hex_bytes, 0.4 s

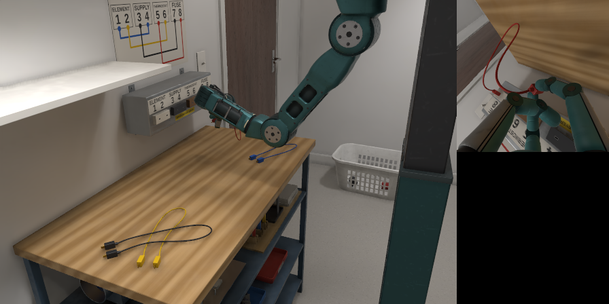R -56 444 1398, -17 63 76, -92 18 -35, 21, tips 0 30 106, 12 7 150, -11 6 149. Base. Camera 603, -1 39 92, 100 4 0

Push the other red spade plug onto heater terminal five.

65E84480787133A98FF60800800800800800800800800800800800800
